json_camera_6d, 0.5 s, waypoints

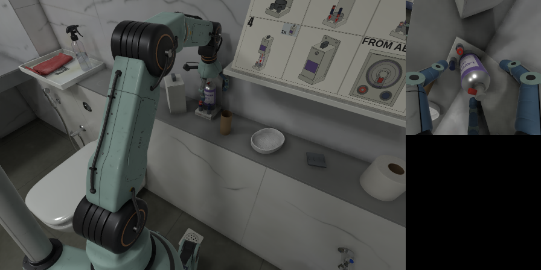R 33 -198 929, 6 57 82, 52 -72 46, 105, tips 0 -60 147, 53 31 147, -52 30 146. Base. Camera 642, 0 -70 -71
{"arm": {"position": [0.033, -0.198, 0.929], "rotation": [-0.853, -0.396, 0.340, 0.518, -0.722, 0.458], "gripper": 0.105, "thumb": [0.000, -0.060, 0.147], "index": [0.053, 0.031, 0.147], "middle": [-0.052, 0.030, 0.146]}, "base": [0.000, 0.000, 0.000]}

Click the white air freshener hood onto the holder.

{"arm": {"position": [0.031, -0.207, 0.916], "rotation": [-0.853, -0.396, 0.340, 0.518, -0.722, 0.458], "gripper": 0.106, "thumb": [0.000, -0.061, 0.146], "index": [0.052, 0.030, 0.147], "middle": [-0.053, 0.030, 0.146]}, "base": [0.000, 0.000, 0.000]}
